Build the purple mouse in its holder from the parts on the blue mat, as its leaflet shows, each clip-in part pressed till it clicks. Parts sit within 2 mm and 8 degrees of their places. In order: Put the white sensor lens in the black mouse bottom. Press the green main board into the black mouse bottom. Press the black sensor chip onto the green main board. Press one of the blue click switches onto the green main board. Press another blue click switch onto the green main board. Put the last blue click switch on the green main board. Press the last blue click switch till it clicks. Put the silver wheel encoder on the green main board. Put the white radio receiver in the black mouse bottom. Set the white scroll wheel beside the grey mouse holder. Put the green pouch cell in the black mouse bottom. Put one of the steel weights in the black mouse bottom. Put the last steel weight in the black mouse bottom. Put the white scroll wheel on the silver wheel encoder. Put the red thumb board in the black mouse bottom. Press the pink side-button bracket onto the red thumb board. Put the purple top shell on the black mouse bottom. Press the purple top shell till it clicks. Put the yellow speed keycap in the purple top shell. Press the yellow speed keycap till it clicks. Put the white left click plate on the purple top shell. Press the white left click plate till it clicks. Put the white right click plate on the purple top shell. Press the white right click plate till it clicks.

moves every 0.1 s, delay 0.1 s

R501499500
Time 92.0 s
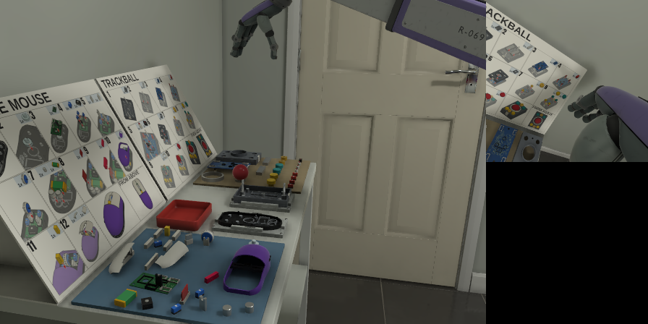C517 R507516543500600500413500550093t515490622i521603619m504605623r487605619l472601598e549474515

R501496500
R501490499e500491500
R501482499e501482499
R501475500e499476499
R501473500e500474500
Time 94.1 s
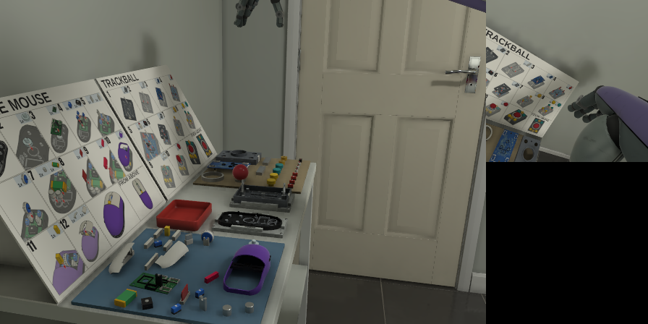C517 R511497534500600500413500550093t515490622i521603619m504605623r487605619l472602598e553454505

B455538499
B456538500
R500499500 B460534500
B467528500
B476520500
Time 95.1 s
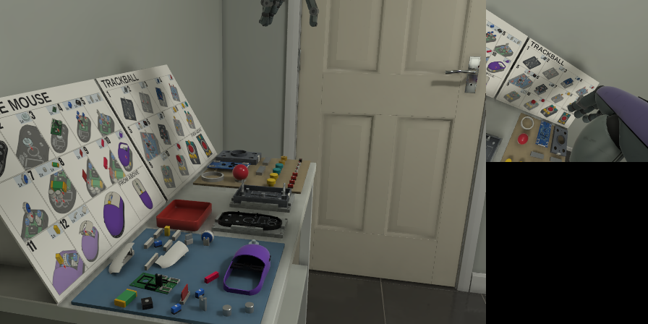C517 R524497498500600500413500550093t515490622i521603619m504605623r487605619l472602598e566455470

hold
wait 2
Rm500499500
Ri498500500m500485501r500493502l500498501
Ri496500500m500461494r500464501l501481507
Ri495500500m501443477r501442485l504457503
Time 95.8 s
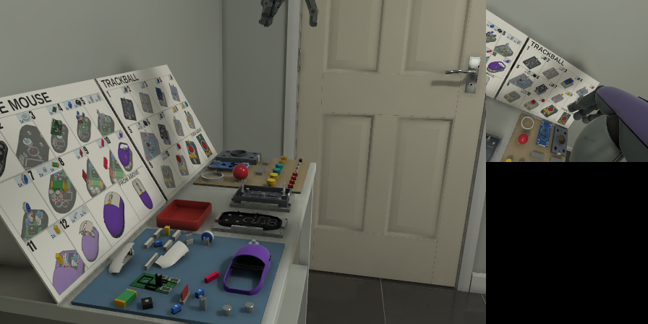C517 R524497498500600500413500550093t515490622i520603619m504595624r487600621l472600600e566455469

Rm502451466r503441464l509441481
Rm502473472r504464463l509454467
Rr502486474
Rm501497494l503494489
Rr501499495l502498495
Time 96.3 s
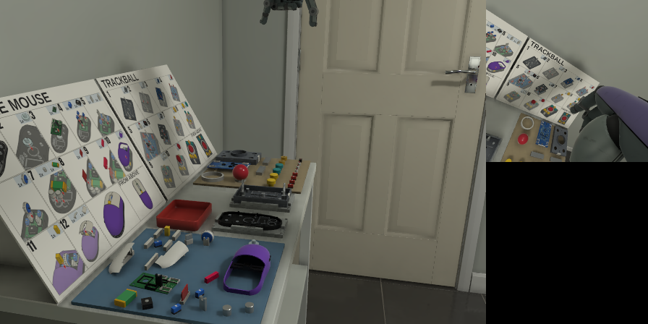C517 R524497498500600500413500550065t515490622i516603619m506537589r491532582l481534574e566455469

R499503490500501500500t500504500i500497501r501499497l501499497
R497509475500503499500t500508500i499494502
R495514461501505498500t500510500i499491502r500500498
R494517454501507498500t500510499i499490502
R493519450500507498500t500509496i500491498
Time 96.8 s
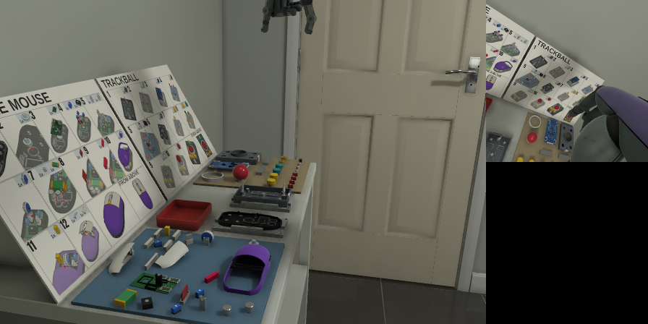C517 R522501486502600501416501554051t515499622i515595621m507536587r492531578l482532571e564458460

R493520449500507497500t500511489i500491493
R492519449500507497500t500510487i500491487
R492519449500507497500t501510489i501491487
R493519450500507497500t501509493i502491491
R493520449500507497500t502509495i502490496
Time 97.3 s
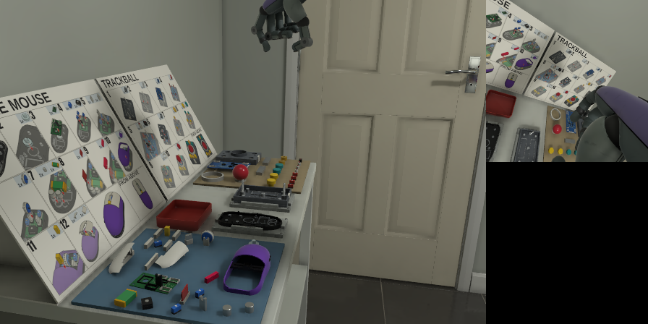C517 R518512459507600501424505565026t516516608i516579608m507536587r492532578l482532571e559466433

R493519449500507498500t501510497i501490499
R492519450499507498500t501504499i501495500
R492520449499507497500t500504500i500496500
R493520449499506497500i500498500
R493520449499507497500
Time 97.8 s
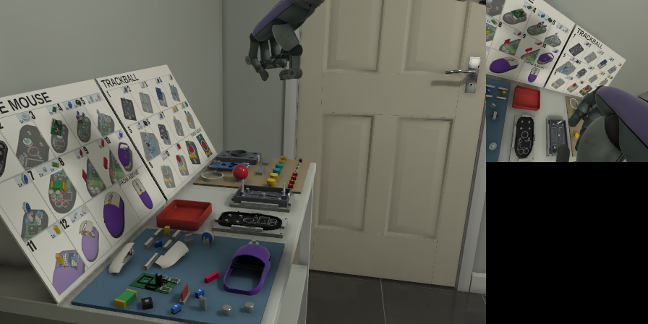C517 R513523432512599500434508575011t517526604i517569605m507536587r492532578l482532571e553475409

R493519450499507498500t500499499i501497499m500500499
R493519451499507498500t500502499i501495498m500499496r500499496l501499497
R494517455499506498500t500499500i500499500m499500500r499500500l501500500
R494515462499505498500t500501500i499502500r500500501
R496511471499504498500i499503501m500501502
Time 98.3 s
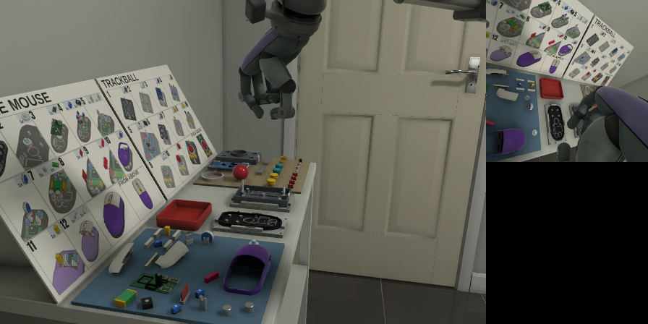C517 R510534406515599498444510582008t517528604i518565605m506536585r491531577l482532570e546483386

R498507482
R500502492
hold
R501499501
hold
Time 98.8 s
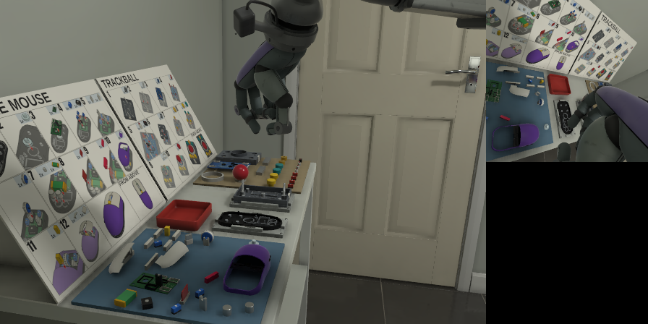C517 R509536399517599497446512584008t517528604i518567605m506537587r492531578l482532570e543486378

hold
hold
R501498501
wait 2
R502499503
R502499516500499501500
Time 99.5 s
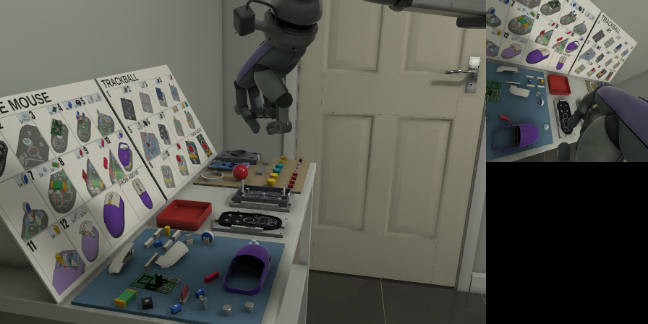C517 R509536400517599497446512584008t517528604i518567605m506537587r492531578l482532570e543486379

R501499532501498502500
R500501545501497503500
R500507550501496504500
R501522542501496505500
R501539530501496505500
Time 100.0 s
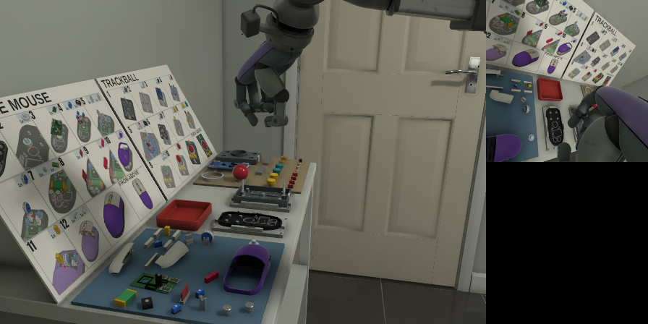C517 R508537417513599498442509581009t517528604i518568605m506537587r492531578l482532570e545487393

R501551518501495505500
R502555511501495504500
R502555508501496504500
R502554507500496505500
R502549506500496505500
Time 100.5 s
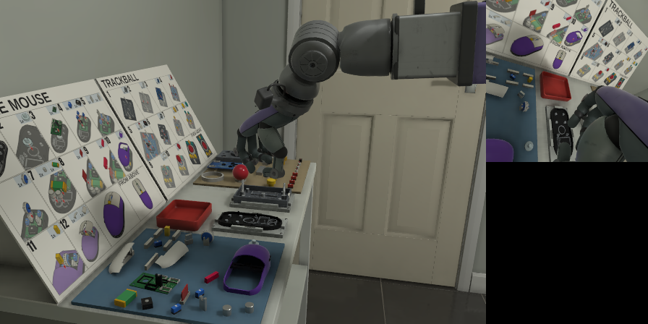C517 R508563427506600500436504576009t517528604i518568605m506537587r492531578l482532570e550509401

R502543505500496504500
R502532504500497503500
R501522503
R501510502
R501503501
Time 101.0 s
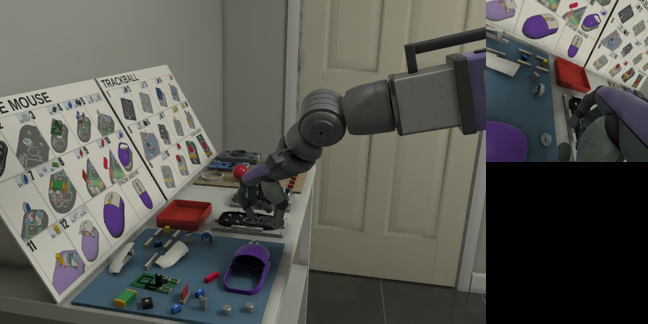C517 R508583429500600500431500572009t517528604i518568605m506537587r492531578l482532570e553526404

hold
hold
R500500500
R498501499
R496501498501499501500
R497502498
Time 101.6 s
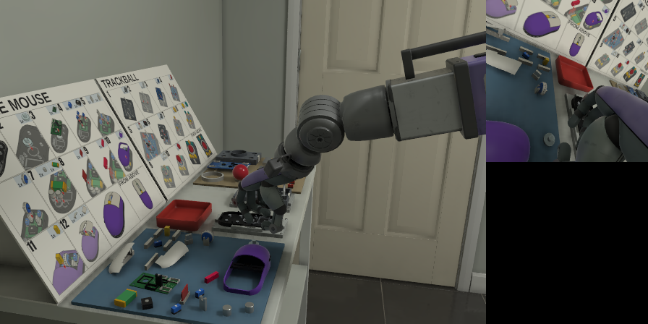C517 R507585429500600500431500572009t517528604i518568605m506537587r492531578l482532570e552527404

R500504499500500500500
R501505500
R501505501
R501505501
R501506500
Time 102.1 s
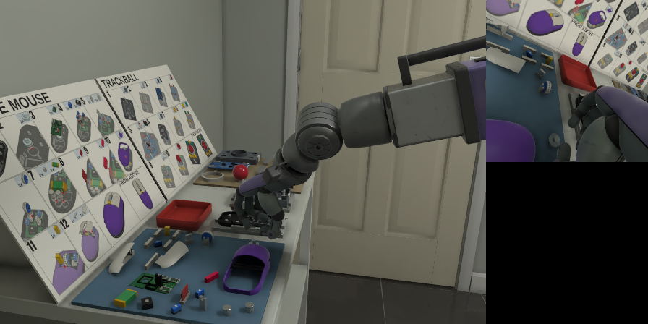C517 R507587429500600501431500572009t517528604i518568605m506537587r492531578l482532570e552530404

R501506500
R501505500
R501504501
R500504501
R500504501
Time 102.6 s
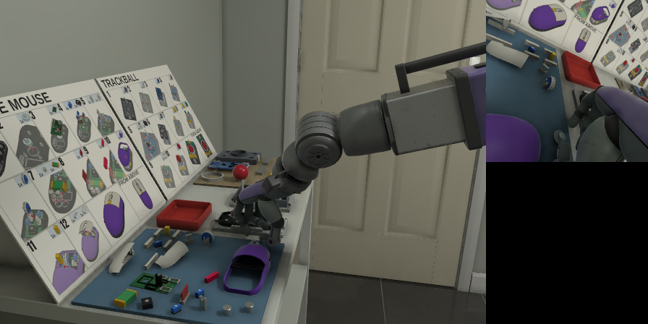C517 R507590429500600500431500572009t517528604i518568605m506537587r492531578l482532570e552532404

R501504500
R501503500
R501502500
R501501500
R501501501
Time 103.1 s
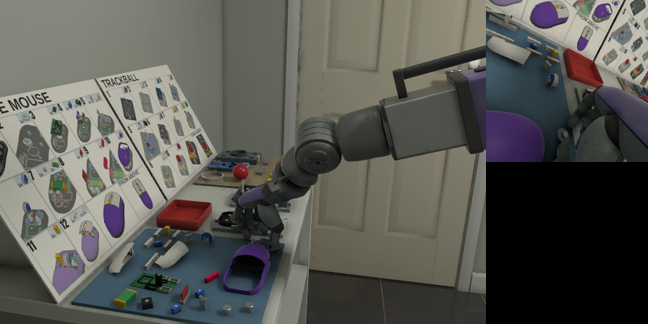C517 R507592429500600501431500572009t517528604i518568605m506537587r492531578l482532570e551534404

R501501501
R501499500
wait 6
R501500499
hold
R501499499i500499500
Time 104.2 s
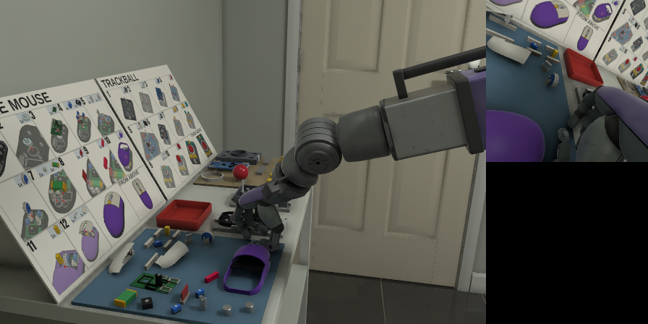C517 R507592428500600501431500572009t517528604i517568605m506537587r492531578l482532570e551534404

hold
hold
hold
Rt500503500i500497499
Rt501505500i501495499
Rt500504500
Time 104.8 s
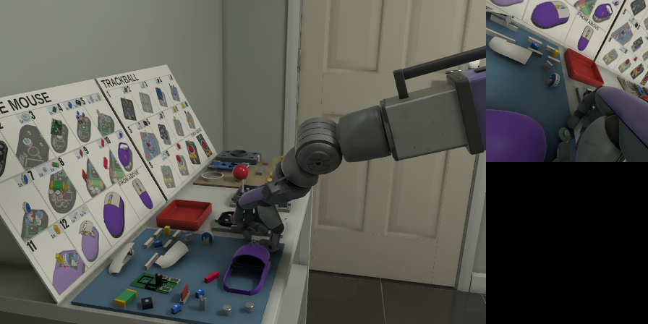C517 R507592428500600500431500572006t517530604i518565605m506537587r492531578l482532570e551534403

Rt500503500i501496499
Ri501496499
Rt500502500i500496499
Rt500502500i500496499
Rt500499500i500499500
Rt501502498i501497498m500499498r500499497l501500498
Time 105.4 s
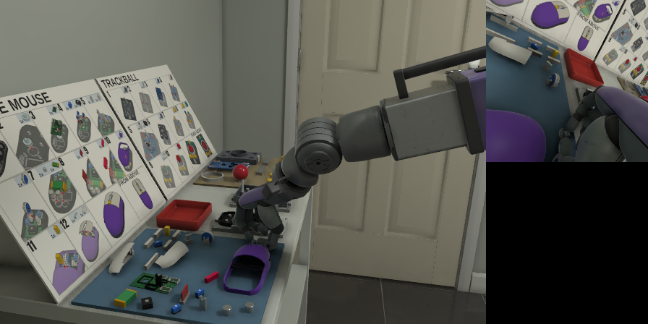C517 R507592428500600500431500572000t517534604i519560604m506537587r492531578l482532570e551534403

Rt501504498i501496498m500498496r500499496l501499496
R500500500m500498496r500499496l502499496
Rt500504499i500496499m500498496r500499496l502499496
R501498501500499500500m500498496r500499496l502500496
R501494502500498500500t500504499i501496498m500499496r500499496l501499496
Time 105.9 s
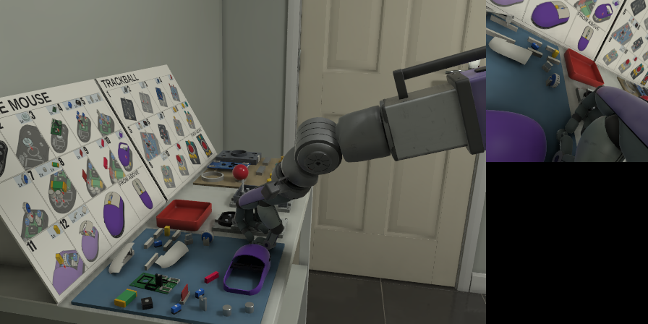C517 R506592428500600501431500572000t518537603i519557603m507534582r492530574l483531566e551534403

R501489503500497500500t500504499i501495497m500499496r500499496l501499496
R500483504500495500500m500499496r500499496l500500497
R500482511500491501500t500503499i500497499m500499496r500499496l500500498
R499485520500486501500t500503499m500499496r500499496l500500498
R500492517500489500500t500503499i500497499m500499496r500500496l500501498
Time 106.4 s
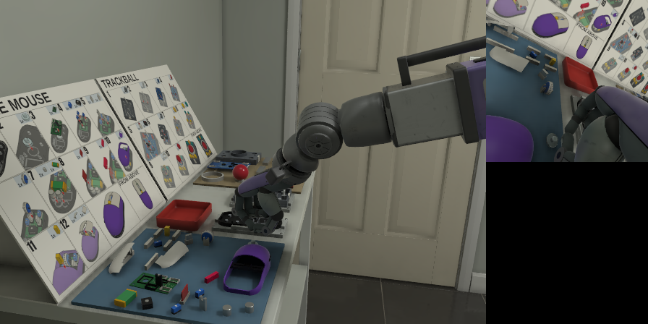C517 R506586430500600501425499566000t518541602i520553601m507532576r492529569l484530560e553529407

R500497508t500503499m500500497
Rt500503499m500500497r500500497l500501499
Rr500500497
R501498498t500501500i500499500m500501499r500500498
R502496492t500497501i499504501m500501503r499500502l500500502
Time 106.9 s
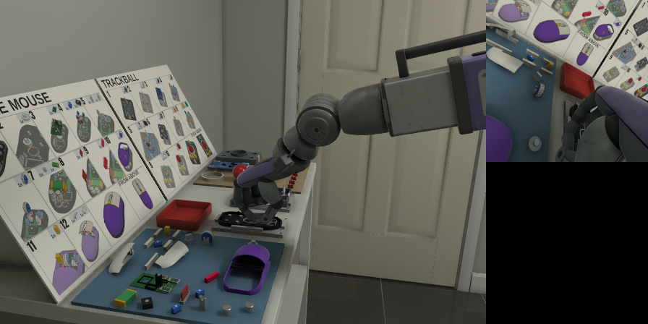C517 R506585435500600501419499558000t517541603i520552602m507532571r492528565l483531557e553528412

R503495487t500491502i498511503m500501506r499501509l500500507
R503497487499501500500t499490500i498514503m500502510r499501508l499501512
R502498490t500490501r500501505
R502499495r500501503l500501506
Rt501497500m500501503r500501503l501501504
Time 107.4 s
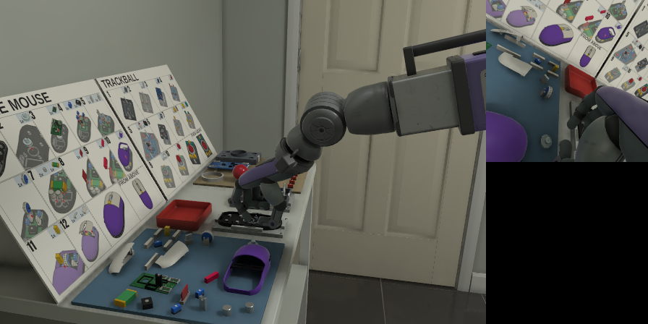C517 R507583429500600500419500559004t517531604i518566605m507534580r492529573l482531567e554527408

Rm499501503r500501503l501501502
Rm499501503r500501502l500501502
R500500500m500501503
R499501498m500501503
R499502497
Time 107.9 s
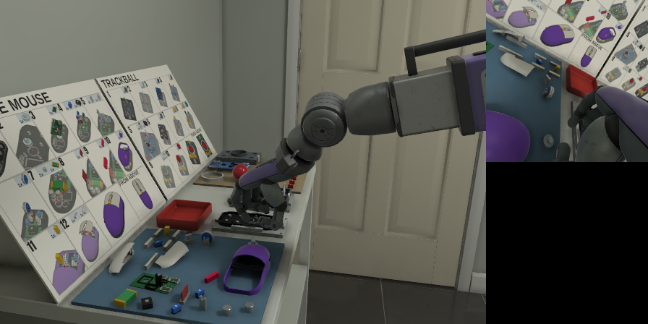C517 R507584429500600500419500559009t518528604i518568605m506536585r492531578l481533570e554527407

R499503498
R500504499
R501505500
R501505500
R501505500
